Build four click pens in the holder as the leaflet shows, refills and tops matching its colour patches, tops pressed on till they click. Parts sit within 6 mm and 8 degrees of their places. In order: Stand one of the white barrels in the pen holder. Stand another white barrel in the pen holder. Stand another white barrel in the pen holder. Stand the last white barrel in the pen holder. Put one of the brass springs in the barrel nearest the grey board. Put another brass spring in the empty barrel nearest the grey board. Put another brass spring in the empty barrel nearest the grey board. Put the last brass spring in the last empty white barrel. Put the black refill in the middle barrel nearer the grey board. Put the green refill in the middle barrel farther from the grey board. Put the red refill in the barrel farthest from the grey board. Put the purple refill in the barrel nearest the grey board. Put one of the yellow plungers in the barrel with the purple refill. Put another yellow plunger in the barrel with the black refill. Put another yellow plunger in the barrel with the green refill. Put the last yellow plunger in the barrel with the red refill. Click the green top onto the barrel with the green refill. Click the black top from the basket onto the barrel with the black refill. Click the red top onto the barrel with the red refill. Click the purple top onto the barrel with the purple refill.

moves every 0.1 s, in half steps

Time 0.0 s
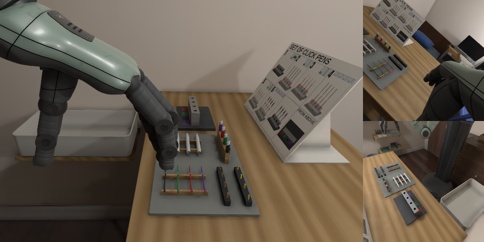C527 R480546314500600500597500523115t519487648i527625649m505626650r484626645e403552333

hold
Rm500498500
Ri497500500m500477498r500488501
Ri495500500m501448482r500451492
Ri493500499m502437455r502430465
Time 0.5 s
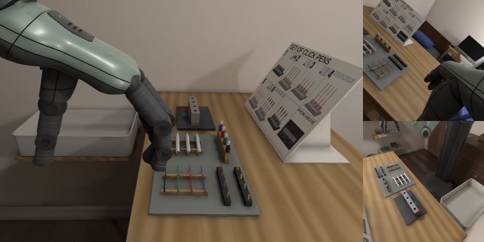C527 R480546314500600500597500523105t519487648i524625649m505597645r484605646e403552333

Rm502455450r503442438
Rm502482466r503474446
hold
Rm500499493
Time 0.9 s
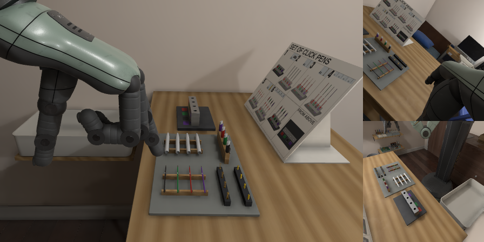C527 R480546314500600500597500523081t520487647i520621650m508553595r486548582e403552333

Ri500501500m500499494
R502504509t500503501i500497500
R502510523502502499500t500507501i500493500
R505516536504502499500t500510501i500491500
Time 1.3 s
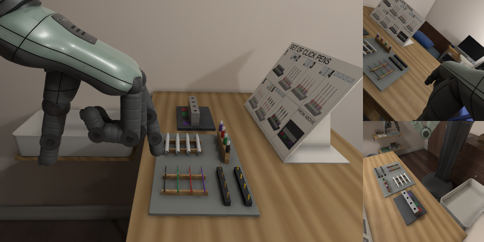C527 R480547316500600501598500522075t520490648i520616650m508552589r486548580e402553335

R507518545506502500500t500511500i500491500
R507520550507502498500t500510500i500490500
R507522552505502497500t500510500i500490500
R505524551507504498500t500510500i500490500
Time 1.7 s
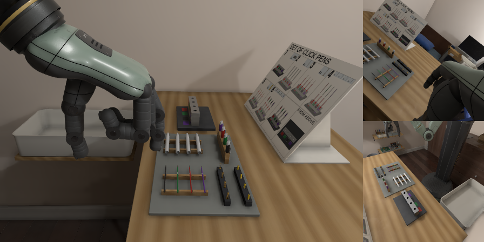C527 R482551327501600505598498521055t520504649i520604650m508552589r486548580e399556341

R506524553507504498500t500511500i500490500
R506524553507502498500t500511500i500489500
R507522552507502498500t500510500i500489500
R507522552507502498500t500510500i500489500
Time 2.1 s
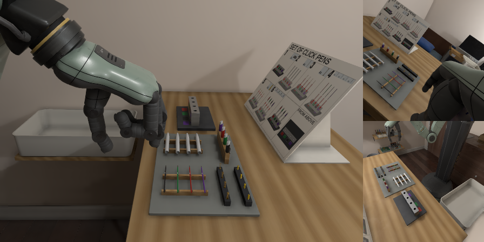C527 R483556338503600509598496518037t520516649i520592650m508552589r486548580e395559347

R506524553507502498500t500510500i501489500
R508524554507504498500t500510500i501489500
R507524552507504498500t500510500i501490500
R507522552507502498500t500510500i500495500
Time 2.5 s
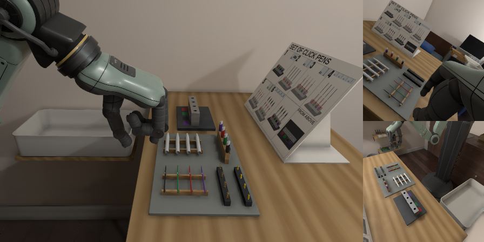C527 R485562351504599515599493515015t520530649i521577650m508552589r486548580e390562353

R507522552507502498500t500504500
R507524552507504498500t501510497i502488496m500501499r500501498
R506524553507504498500t500501500i500498500m500501500r500501499
R506522553507502498500t499503501m500500501
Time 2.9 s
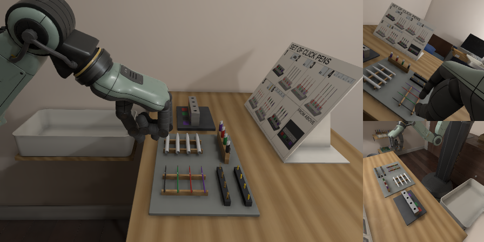C527 R487567363506598519599492513002t520539648i522568648m508553589r486549579e386563357

R507522552507502498500t499501501m500500501
R507524552507502498500t501511497i502490497m500500499r500500499
R507524552507504498500t500501500i500501500m500500501r500500501
R507524552507504498500m500500501
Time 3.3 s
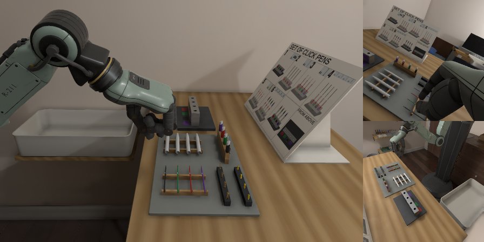C527 R489572374507597524599490510000t520544647i522567649m508553589r486549579e382565360

R506524553507502498500m500500501
R506522553507502498500
R507522552507504498500
R507522552507504498500
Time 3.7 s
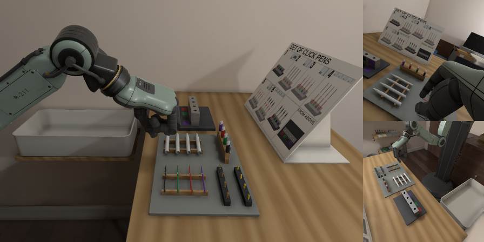C527 R491577386509596528599489507004t519540649i521573650m508553590r486549580e379565363

R506524553507502498500
R507524552505502497500
R506524547505504497500
R505522543507502498500
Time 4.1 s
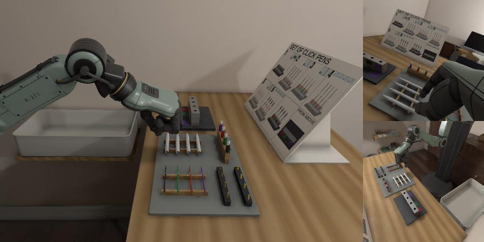C527 R492582398511594532599487505004t519540649i521573650m508553590r486549580e377566365

R505524536507502498500
R503522528
R500520516
R500514508
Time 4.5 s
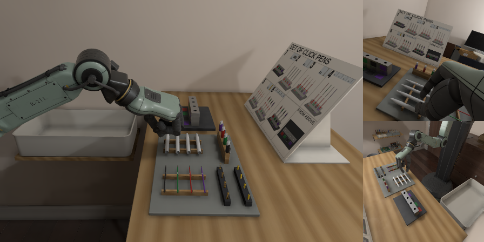C527 R493587404512593534599486503004t519540649i521573650m508553590r486549580e376566366

hold
hold
R500502500502500501500
R500516500
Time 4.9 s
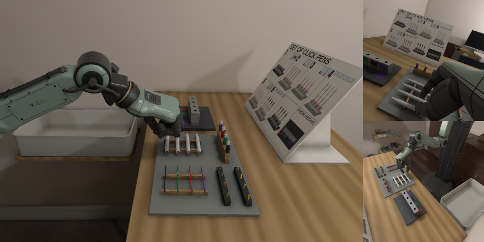C527 R493588404512593535599486503004t519540649i521573650m508553590r486549580e376566366

R500532500
R500534500
R500530500
R501526498
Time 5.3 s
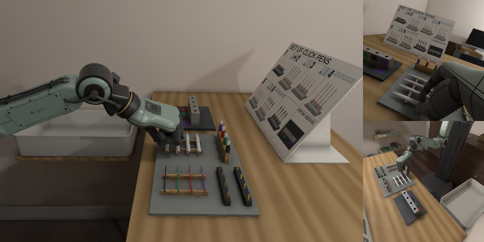C527 R493595404512593535599486503004t519540649i521573650m508553590r486549580e374566365

R501522498
R500512500
hold
hold
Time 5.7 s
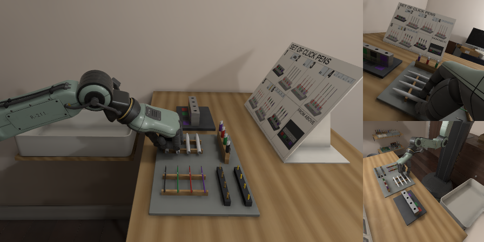C527 R493597404512593535599486503003t520540649i521573650m508553590r486549580e373566365

Rt500499500
hold
Rt500502500i500499500
Rt500505500i500496500
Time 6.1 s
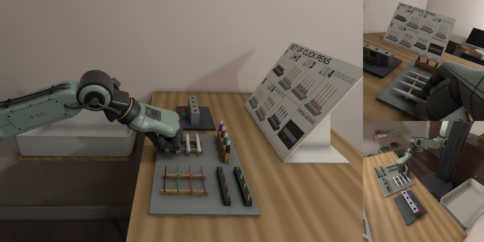C527 R493597404512593535599486503003t520540649i521573650m508553590r486549580e373566365

hold
Rt500506500i501495500
Rt500502499i500499499
Rt500506498i501496498m500500497r500500498
